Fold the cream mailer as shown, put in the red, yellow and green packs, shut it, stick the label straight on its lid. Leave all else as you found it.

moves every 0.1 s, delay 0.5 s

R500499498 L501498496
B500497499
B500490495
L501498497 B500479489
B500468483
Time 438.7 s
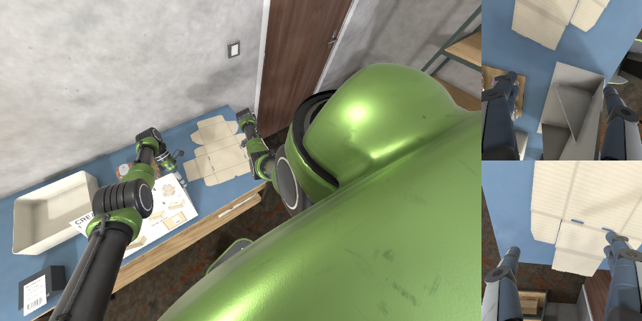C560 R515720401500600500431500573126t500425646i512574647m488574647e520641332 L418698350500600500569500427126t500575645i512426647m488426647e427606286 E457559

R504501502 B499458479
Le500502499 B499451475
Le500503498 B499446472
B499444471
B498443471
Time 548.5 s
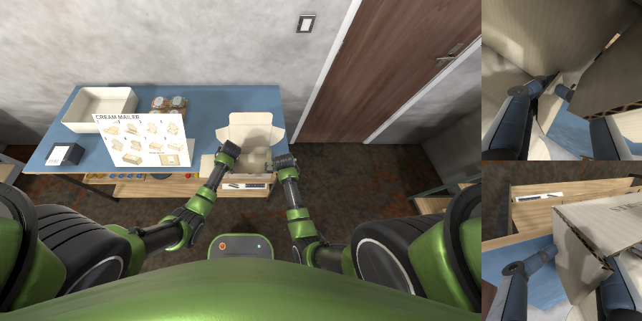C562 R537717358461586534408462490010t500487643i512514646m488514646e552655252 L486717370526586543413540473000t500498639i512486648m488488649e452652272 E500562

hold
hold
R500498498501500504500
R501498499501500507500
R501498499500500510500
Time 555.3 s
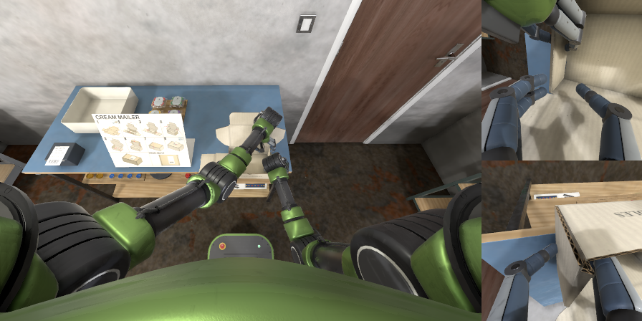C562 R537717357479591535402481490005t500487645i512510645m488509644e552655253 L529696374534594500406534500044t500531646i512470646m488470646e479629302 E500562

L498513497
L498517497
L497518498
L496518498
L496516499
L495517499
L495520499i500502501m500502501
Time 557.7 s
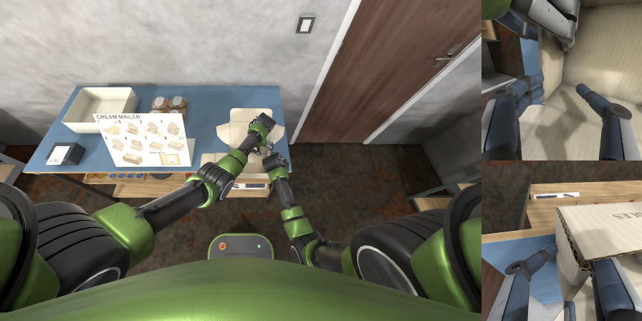C562 R537717359479591535402482490007t500486645i512511646m488509645e552655255 L529704376540592500408540503048t500531646i512465647m488466647e477630304 E500562

Li500524497
Li500525497m500523497
hold
Li500526496m500524496
hold
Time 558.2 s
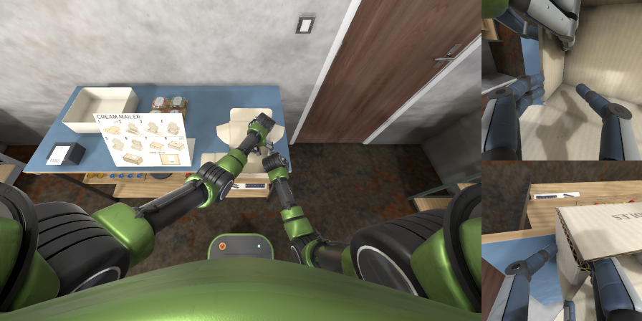C562 R537717359479591535402482490007t500486645i512511646m488509645e552655256 L529704376541591500409541503048t500531646i512466647m488466647e477630305 E500562

Li500527496m500525496
Li500527496m500525496
Rt500511495i500495498m500491496 Lt500495500i500507500m500507500
Rt500519491i500489495m500486493 Li500502500m500502500
Rt500522489i500486494m500483492 Lt500495500i500501500m500501500
Lt500495500i500500501m500501501
Rm500484492 Lt500495499i500508501m500508501
hold
Lt500498499i500514501m500514501
hold
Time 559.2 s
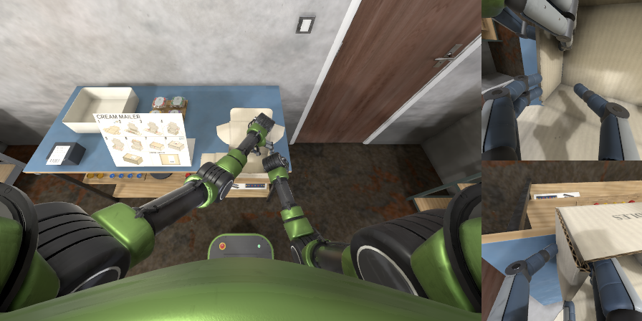C562 R537717359479591535402482490004t500487645i512510646m488508645e552655255 L528705376541591500409541503049t500527646i512460646m488461646e477630305 E500562

hold
hold
hold
hold
hold
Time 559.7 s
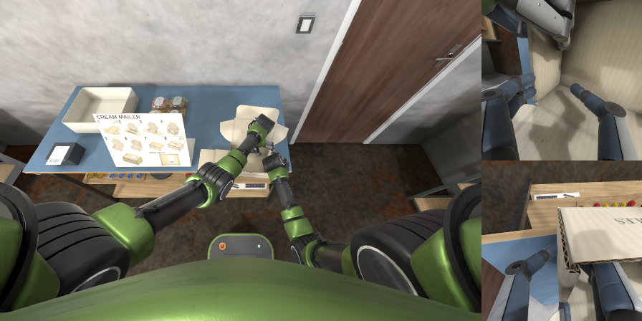C562 R537717359479591535402482490004t500488645i512509646m488507644e552655255 L528706376540591501409540503051t500521645i512453645m488453645e477630304 E500562

hold
hold
hold
hold
hold
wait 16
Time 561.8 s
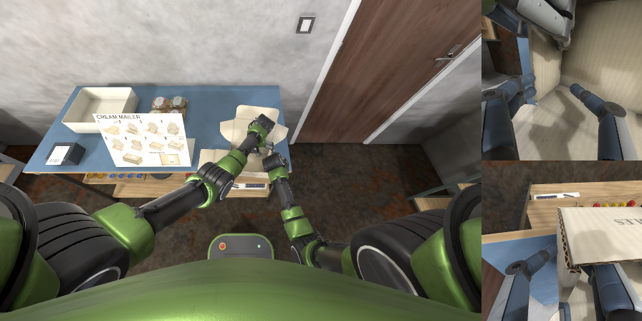C562 R537717359479591535402482490004t500488645i512510646m488507644e552655255 L528706376540592501409540503051t500521644i512453645m488453645e477630304 E500562

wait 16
L497515496
L498511496
L500504497
L502497497
L501489498
L498482498
Rt500520490m500483491 L491477498
L484475498t500497499i500505500m500506500
R499499498 L472480497t500496499i500505500m500506500
L459488497t500501501i500502500m500502500
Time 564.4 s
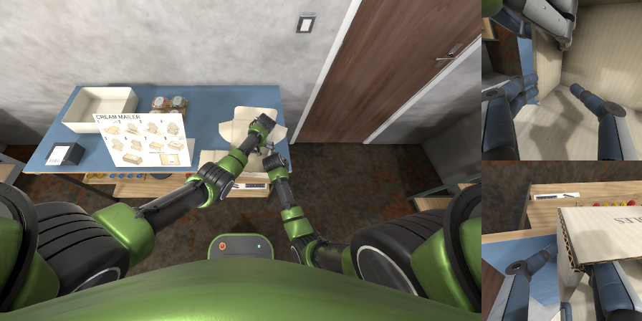C562 R537717358479591535402481490004t500488644i512510646m488508645e552655254 L529705375539592500408539502046t500521644i512458645m488458646e477630303 E500562

L447494498i500509500m500505500
L438497499i500509500
L433498499i500504500m500505500
L430498499i500504500m500504500
L434499498m500504500
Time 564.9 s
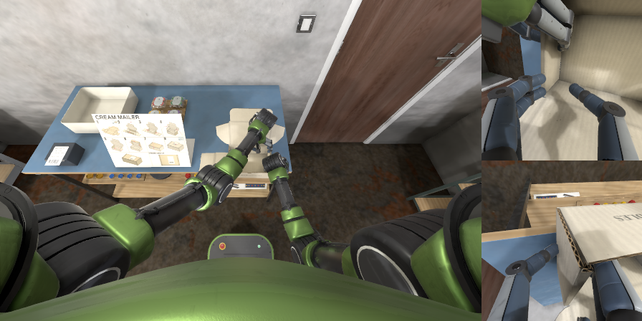C562 R537717357479591535402481490004t500489644i512510646m488509645e551655252 L524697373535594500406535501033t500519644i512469646m488469646e475632300 E500562

L441499498t500495498i500503499m500503499
L454504498t500488496i500509498m500509498
Rt500519491i500486494m500481490 L466510498t500499500i500501500m500501500
L479519499t500505502i500499501m500500501
L488527499
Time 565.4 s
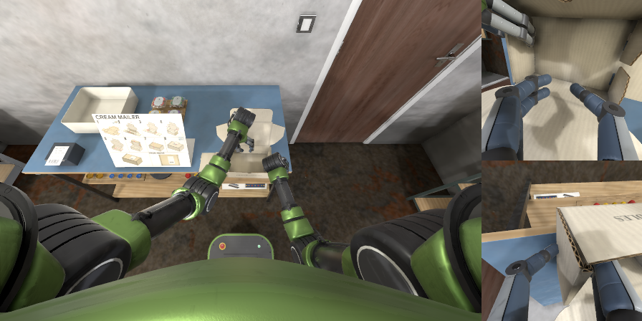C562 R537717357479591535402481490004t500489644i512510646m488509645e552655253 L501695373535594500406535501029t500521645i512476646m488475646e463641294 E500562

L494530499i500498501
L497528498
L498520498500500500500t500501500
hold
hold
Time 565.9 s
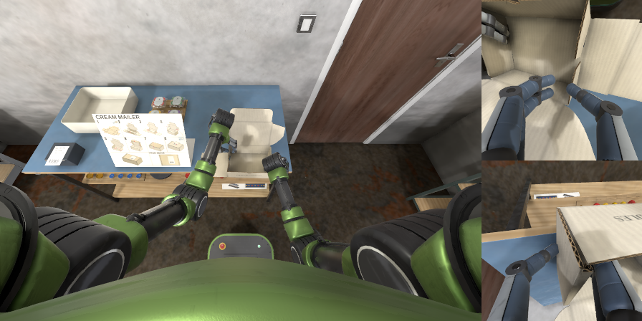C562 R537717357479591535402482490004t500489644i512510646m488509645e552655253 L483698373535594500406535501020t500518644i512481646m488480646e455644290 E500562

hold
hold
hold
hold
R500500499 L501500500
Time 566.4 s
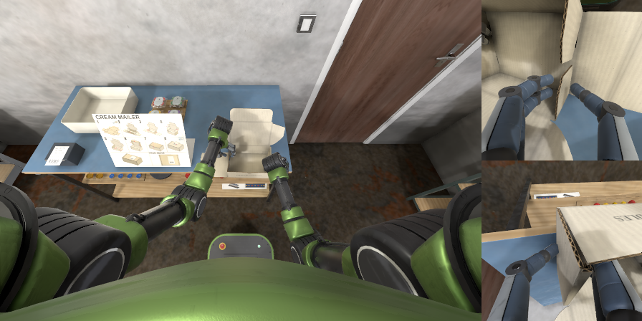C562 R537717357479591535402482490004t500489644i512510646m488509645e552655253 L481707373535594499406535501025t500522645i512479647m488479646e454645290 E500562

hold
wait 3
L499500500t500495500i500505500m500505500
L499501500
L499501501t500495500i500505500m500505500
R500500499 L499501500t500495500i500505500m500505500
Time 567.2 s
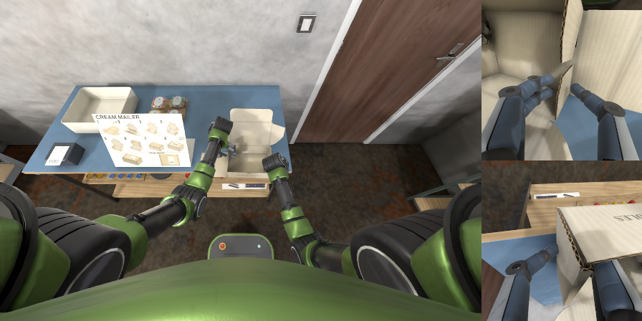C562 R537717357479591535402482490004t500489644i512510646m488509645e552655253 L481708373535594500406535501026t500522645i512479647m488479646e454645290 E500562

Lt500495500i500505500m500505500
Lt500495500i500505500m500505500
Lt500495500i500505500m500505500
L500499499t500495500i500505500m500505500
Lt500495500i500505500m500505500
Rt500518492m500480489 Lt500499500i500506500m500505500
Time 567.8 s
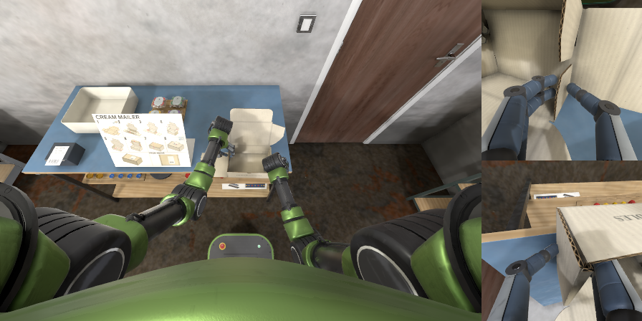C562 R537717357479591535402482490004t500489644i512510646m488509645e552655253 L481709374535594499406535501013t500515645i512486647m488485647e454644291 E500562

Lt500495498i500504498m500504498
Lt500486493i500510495m500510495
Lt500478487i500515491m500516491
Lt500477486i500517491m500517491
Lt500478487i500518491m500518491
Lt500479488
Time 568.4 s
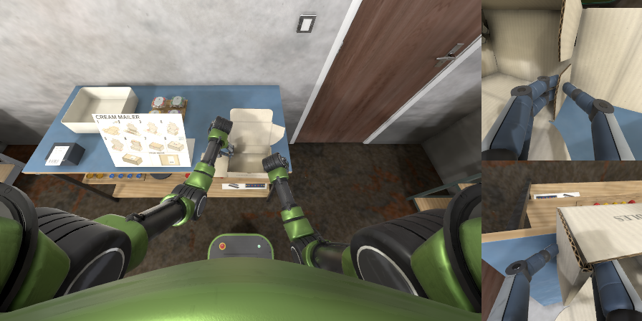C562 R537717357479591535402482490004t500489644i512510646m488509645e552655253 L481708374535594500406535501001t500510646i512492648m488492647e454644291 E500562

L500500499
L500502498
L500504497
L500505497
L500506497
L500507497
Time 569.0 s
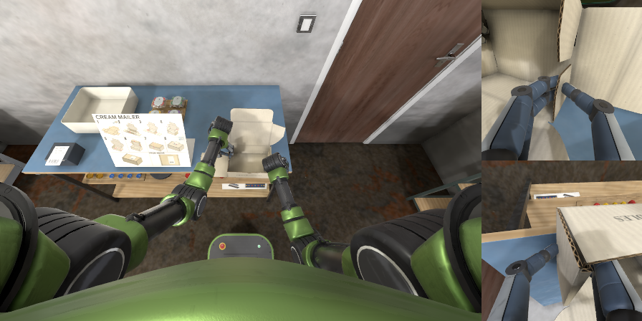C562 R537717357479591535402482490004t500488644i512510646m488509645e552655253 L481709374535594500406535501000t500507644i512493646m488493646e454644291 E500562

L500507497
hold
hold
Lt500481490i500519490
hold
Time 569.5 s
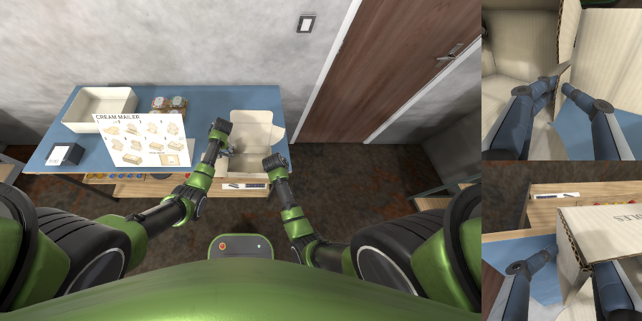C562 R537717358479591535402482490004t500488644i512510646m488509645e552655253 L481710373535594500406535501000t500507644i512493646m488493646e454645290 E500562

hold
L500503499t500490496i500510496m500510496
L500502499t500500499i500501500m500501500
L500500499t500502500i500499500m500499500
Lt500503500i500498500m500498500
Lt500504500i500497499m500497499
Lt500509501i500492500m500492500
L500498499t500518502i500484500m500484500
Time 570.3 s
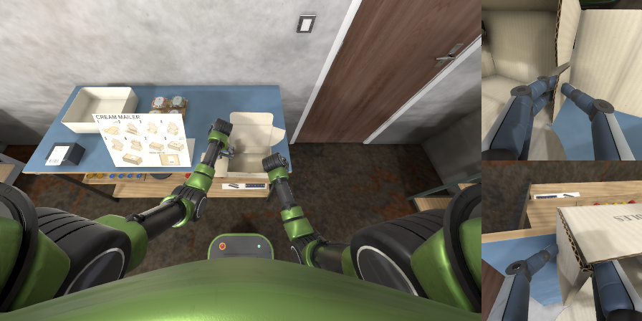C562 R537717358479591535402482490004t500488644i512510646m488509645e552655253 L481710373535594500406535501000t500506643i512492647m488492646e454645290 E500562

L500497499t500519502i500483500m500482500
L500492499m500487500
L500485499
L500472499i500497500
L501463499
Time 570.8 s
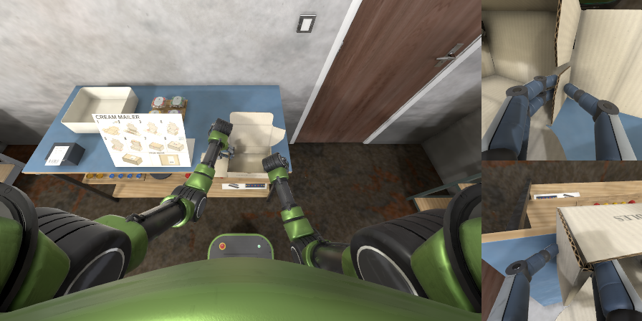C562 R537717357479591535402482490004t500489644i512510646m488509645e552655253 L481711372535594499406535501011t500514644i512485647m488486647e454645290 E500562

L506461500t500501500
L513466500
L526476500
L539486500500501500500
Rt500517492i500485493m500480488 L554494501
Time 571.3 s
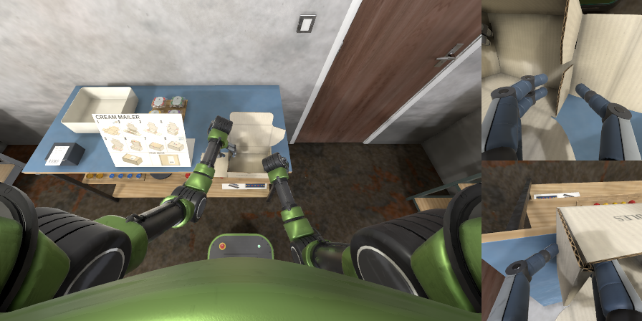C562 R537717357479591535402482490004t500489644i512510646m488509645e552655253 L481707372535594500406535501042t500530646i512471647m488471647e454645289 E500562

L564497501
L571498501500501500500
L573498501
L571500501500501500500
L564503500
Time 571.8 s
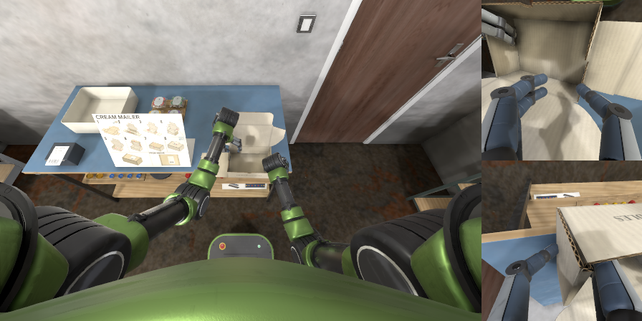C562 R537717357479591535402482490004t500489644i512510646m488509645e552655253 L490694373535594500406535501044t500531646i512470647m488470647e457644291 E500562

L550504499
L534504498
L519503498
hold
hold
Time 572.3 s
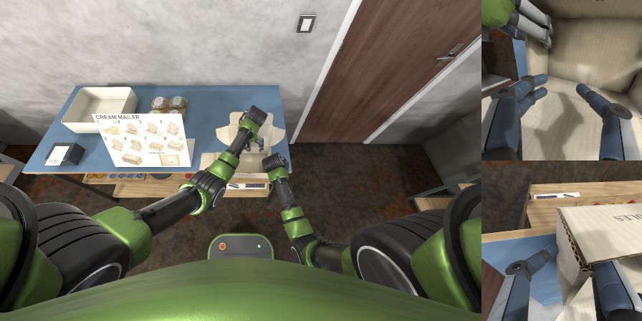C562 R537717357479591535402482490004t500488644i512510646m488509644e552655253 L517694374534594499406534502044t500531646i512470647m488470647e470636298 E500562

hold
L499499499
hold
hold
hold
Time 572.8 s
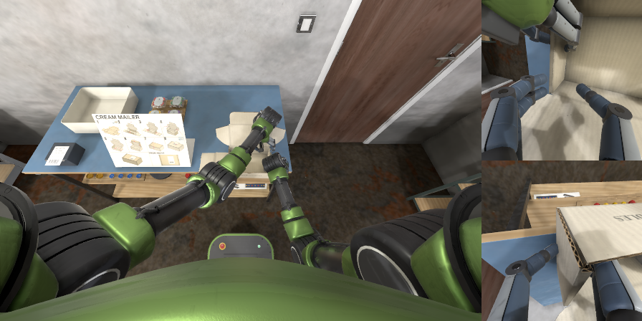C562 R537717357479591535402482490004t500488644i512510646m488509644e552655253 L529696374534594499406534503044t500531646i512470647m488470647e478629302 E500562

L498499499
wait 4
L499505499
L499510499
L499516499
L499519500
Rt500517493m500479488 L497519499
L496518499
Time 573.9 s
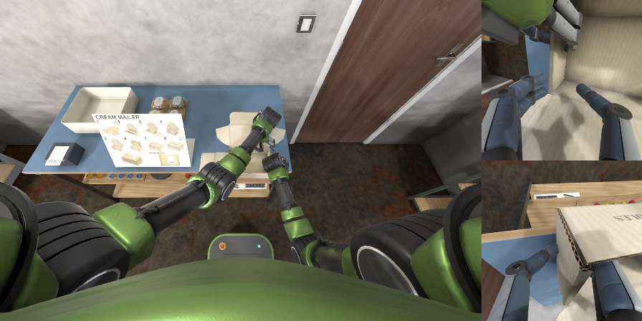C562 R537717357479591535402482490004t500488644i512510646m488509644e552655253 L529696374534594499406534503044t500531646i512470647m488470647e478630302 E500562

L495517499
L495519498
L495522498i500503500
L496523498m500505500
L496522498i500509501m500509501
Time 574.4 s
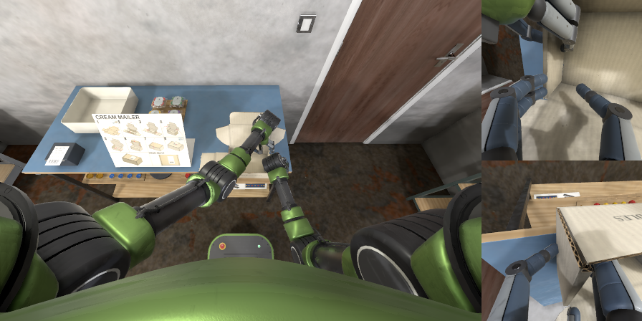C562 R537717357479591535402482490004t500488644i512510646m488509644e552655253 L529702374534594499406534503044t500531646i512470647m488470647e479629303 E500562

Rm500482489 Li500514500m500514500
Li500520500m500519500
Rt500520491i500487494m500484490 Li500524499m500524499
Li500527498m500527498
Li500530497m500529497
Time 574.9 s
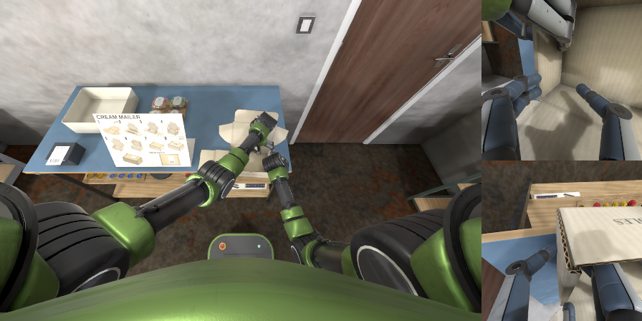C562 R537717359479591535402482490004t500487645i512509646m488507644e552655255 L529704376538592499408538504054t500531646i512460646m488460646e478629305 E500562

Li500532496m500531496
Li500533496m500532496
Li500533495m500532495
Li500532495m500531495
Li500529495m500528495
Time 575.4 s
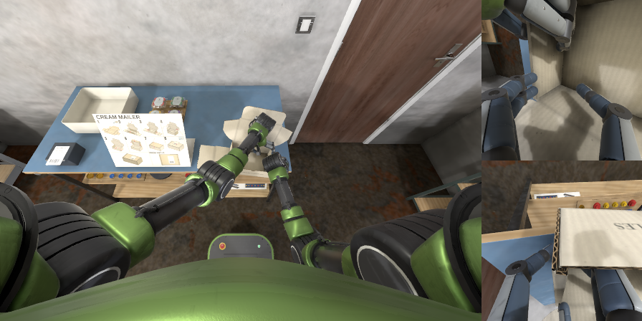C562 R537717359479591535402482490004t500487646i512509646m488506643e551655255 L529705376540592499409540505058t500531646i512455647m488456647e477629305 E500562

L493523497i500525495
Rt500517492i500485492m500480488 L491523497
L488524497i500522496m500520496
L487525497
L486525497i500521496m500519497
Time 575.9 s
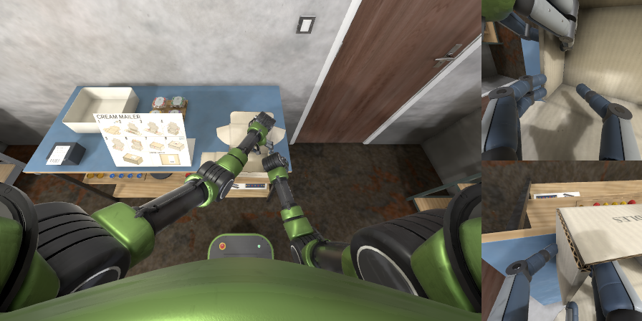C562 R537717359479591535402482490004t500488645i512510646m488508644e552655256 L529703376541591499409541505044t500531646i512470646m488471646e477630305 E500562

Li500522496
R499501502 L501501502500500500500t500499500i500524496
Li500525495
R499501502500500500500
Li500503499m500493501
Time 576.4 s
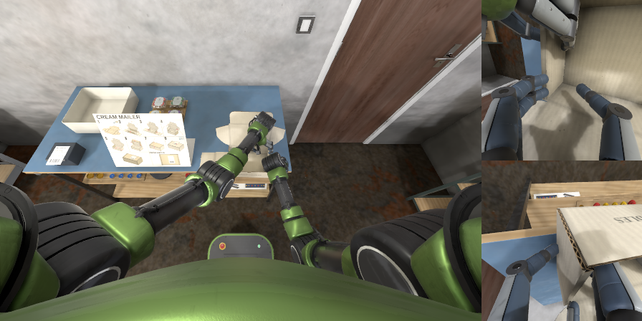C562 R537718359479591535402482490004t500489644i512510646m488509645e551655255 L529703376540592499409540505042t500531646i512472646m488473646e477630305 E500562

Rt500515494i500484493 Li500485503m500483503
Li500481504m500483503
L499497498i500486502m500489501
L498493499t500509500i500484501m500486501
L496486498t500517500i500480500m500480500
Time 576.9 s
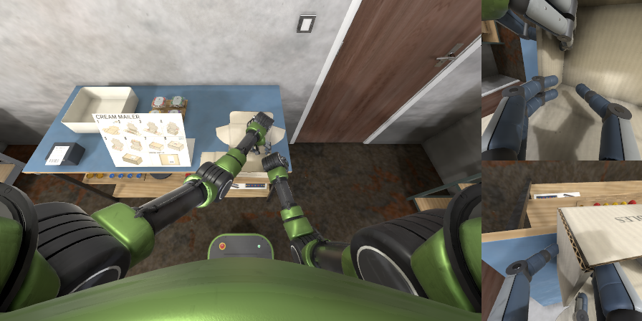C562 R537717358479592535402482490003t500489644i512510646m488509644e551655254 L528704375542591499409542504026t500530646i512486644m488488644e476630303 E500562

L494476497i500483500m500480500
L493469496m500489500
L493471496m500497500
L495477497
R500501499 L497487498
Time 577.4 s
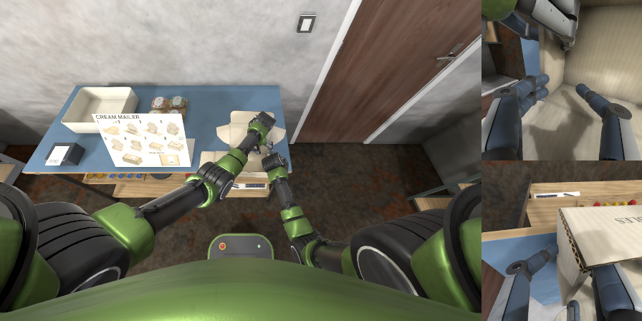C562 R537718358479591535402482490004t500489644i512510646m488509644e551655253 L529703375540591499409540505041t500530646i512473647m488472646e476630303 E500562

hold
hold
hold
hold
hold
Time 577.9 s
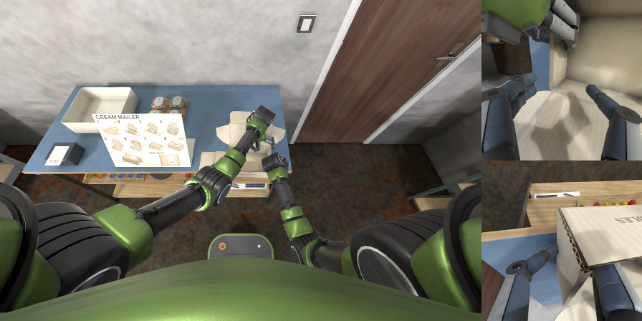C562 R537718358479591535402482490004t500489644i512510646m488509644e552655253 L526693374540591499409540505076t500547646i512455647m488453647e474633300 E500562

L500500499
hold
L501500500
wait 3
Ri500483492 L497494499
L493490498
L485488494501499498500
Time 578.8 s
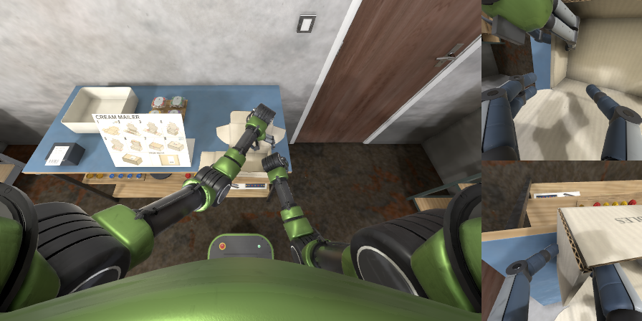C562 R537718358479591535402482489004t500489644i512510646m488509644e552655253 L526692374540592499409540505076t500547646i512454647m488454647e474633300 E500562

L475491489501499496500
L461494481503498492500
L449497473504497489500
R500501497500499500500 L439499467505496486500
R500501495500498500500 L434501463506495485500
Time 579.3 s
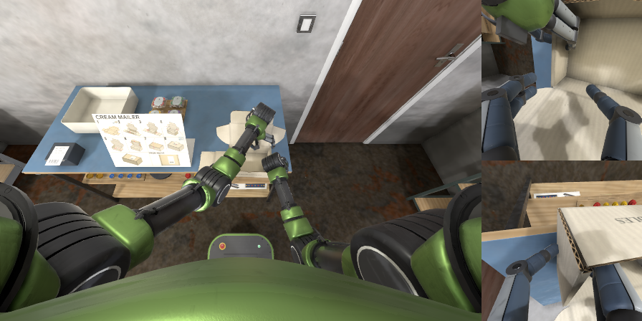C562 R537718358479591535402482489004t500489644i512510646m488509644e552655253 L526690374540591499409540505076t500547646i512454647m488454647e474633300 E500562

R501501494500497500500 L433504462506494485500
R501501494500496500500 L434507461506494484500
R501501495 L436513460505493483500
L437519460505492483500
L440527460505491482500
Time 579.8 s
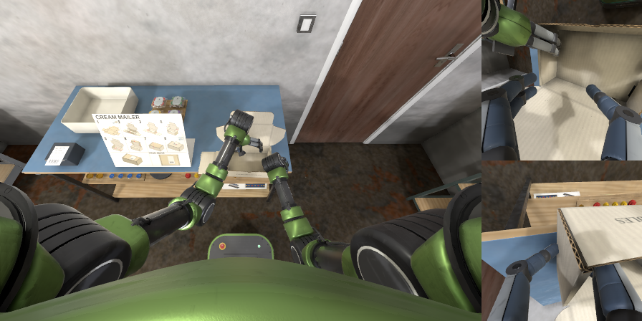C562 R537718358479591535402482489004t500489644i512510646m488509644e552655253 L511688367550587504413550504076t500547646i512454647m488454647e461645287 E500562

L443533461505490481500
L446541463505490481500
L450547465505489481500
L454553469506488481500
L457557472507487481500
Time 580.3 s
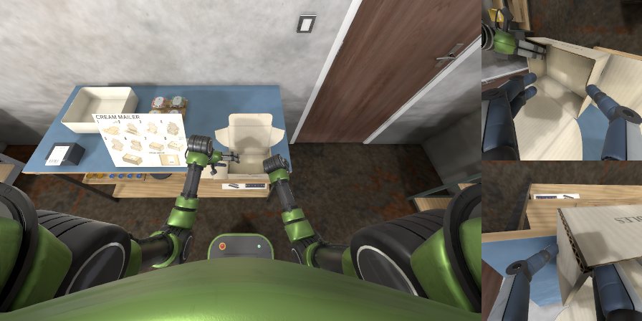C562 R537718357478591534403482485004t500489644i512510646m488509644e552655252 L482692351569571517428570501076t500547646i512454647m488454647e445654260 E500562

L460561475509487482500
L462563478510486483500
L466562481510486485500
L469558484509487487500
L477546487507489491500
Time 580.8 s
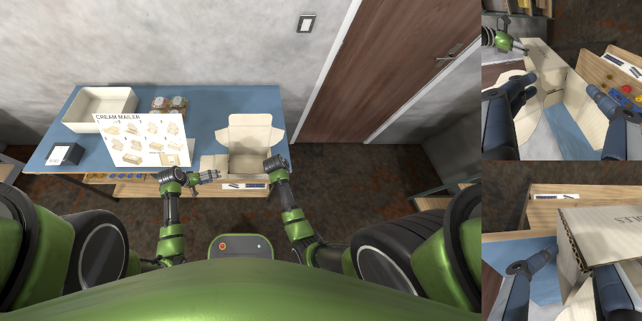C562 R537718357478591534403482485004t500489644i512510646m488509644e552655252 L462709338582548532450587497076t500547646i512454647m488454647e445654238 E500562

L484533490505492494500
L492518494
hold
L499502499
hold
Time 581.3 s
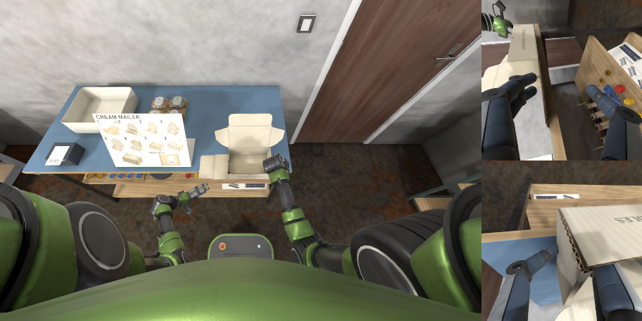C562 R537718357478591534403482485004t500489644i512510646m488509644e552655252 L447733330582522552472596503076t500547646i512454647m488454647e448655242 E500562

hold
Rt500512496i500487494m500484492
Rt500504499i500495499m500494498
Rt500499500i500501500m500501500
R500501499t500498500i500502500m500502500
Rt500497500i500503500m500503500
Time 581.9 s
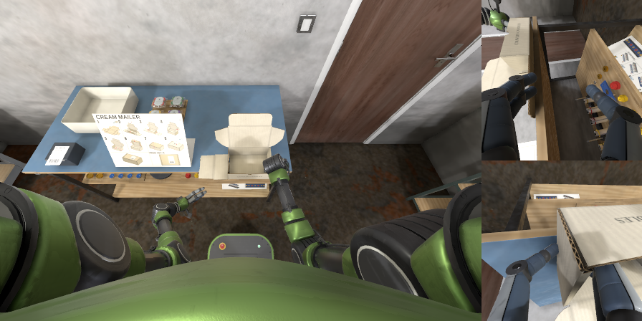C562 R537718357478591534403482485004t500489644i512510646m488509644e552655252 L444740329580517557476597504076t500547646i512454647m488454647e445655247 E500562

Rt500496500i500504500m500504500
Rt500487500i500513500m500513501
Rt500484500i500516500m500516501
hold
Rm500508501
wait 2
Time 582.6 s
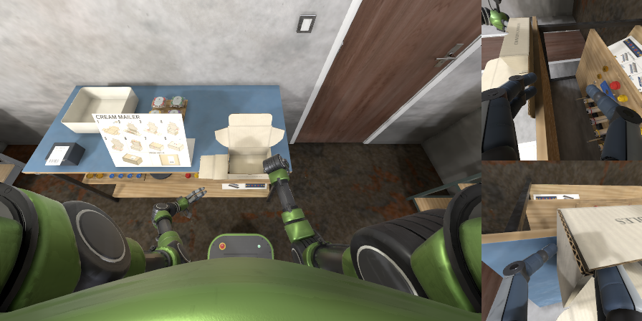C562 R537718357478591534403482485013t500484645i512515647m488514645e552655252 L444740329580518557476597504076t500547646i512454647m488454647e445655246 E500562

Rm500501500
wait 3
R500498499
R501493499
R501485499
R502472499
R502461499
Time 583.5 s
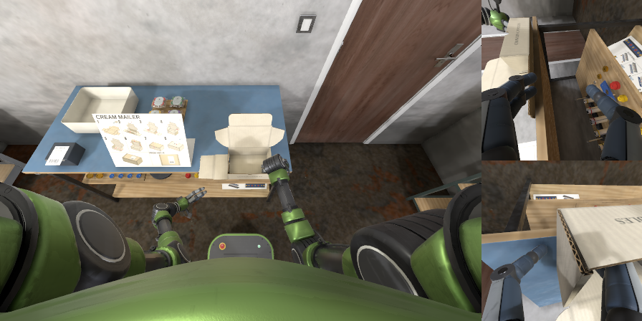C562 R537718357478591534403482485044t500469645i512530647m488530647e552655252 L444740329580518557476597504076t500547646i512454647m488454647e445655247 E500562

R502455499
R501456500500498500500
R497465501500491499500
R494475503500483498500
R489484504500474497500
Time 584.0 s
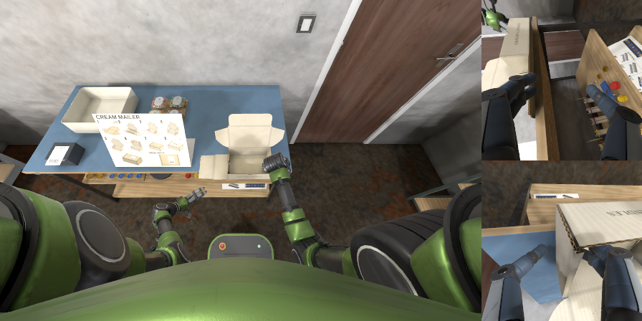C562 R538713357478591534403482485044t500469645i512530647m488530647e552655251 L444740329580518557476597504076t500547646i512454647m488454647e445655247 E500562

R487489506500468497500
R484493506500465496500
R484496507500464495500
R483501507500464495500
R483505507500464494500
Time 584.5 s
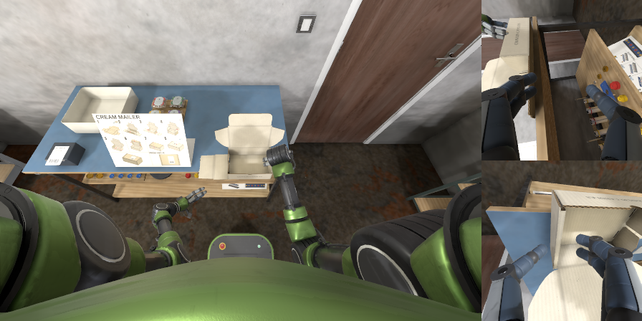C562 R537698357476592532405483475044t500469645i512530647m488530647e552655252 L444740329580518557476597504076t500547646i512454647m488454647e445655247 E500562

R483510507499464494500
R483514507499464493500 L500500500
R483516507499465492500 L500503503
R484518506499466492500 L500507508
R487519505499472493500 L500511513500500499500
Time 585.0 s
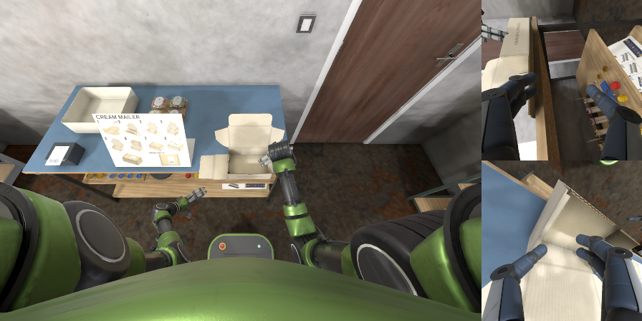C562 R530696360469594517427488433044t500469645i512530647m488530647e552655254 L444740329580518557476597504076t500547646i512454647m488454647e445655247 E500562

R490521504499479495500 L500514517
R495528502500487497500 L500514517
R498535501 L500512515499499500500
R500536499 L500507513
R500532498t500500501 L500502514
